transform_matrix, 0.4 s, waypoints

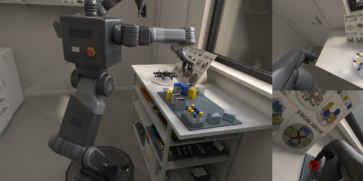R 516 -461 949, -25 -11 -96, 41 -91 0, 13, tips 15 27 124, 15 65 125, 7 45 62, -10 42 56, -22 41 51. L 500 -69 1339, 0 0 -100, -100 0 0, 96, tips 15 12 123, 21 -106 124, 4 -106 125, -13 -107 122, -28 -104 102. Base. Camera -803 -639 1367, 83 38 -41, 43 -90 4
right matrix: 0.878 0.409 -0.248 0.516 0.393 -0.913 -0.112 -0.461 -0.272 0.001 -0.962 0.949; gripper: 0.013; thumb: 0.015 0.027 0.124; index: 0.015 0.065 0.125; middle: 0.007 0.045 0.062; ring: -0.010 0.042 0.056; little: -0.022 0.041 0.051
left matrix: 0.000 -1.000 0.001 0.500 -1.000 0.000 -0.002 -0.069 0.002 -0.001 -1.000 1.339; gripper: 0.096; thumb: 0.015 0.012 0.123; index: 0.021 -0.106 0.124; middle: 0.004 -0.106 0.125; ring: -0.013 -0.107 0.122; little: -0.028 -0.104 0.102
base: 0.000 0.000 0.000

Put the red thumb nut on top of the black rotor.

right matrix: 0.548 0.822 -0.155 0.551 0.791 -0.569 -0.225 -0.368 -0.273 0.000 -0.962 0.965; gripper: 0.000; thumb: 0.016 0.039 0.121; index: 0.017 0.053 0.122; middle: 0.007 0.045 0.063; ring: -0.010 0.043 0.056; little: -0.021 0.041 0.052
left matrix: 0.000 -1.000 0.002 0.500 -1.000 0.000 -0.002 -0.069 0.002 -0.002 -1.000 1.338
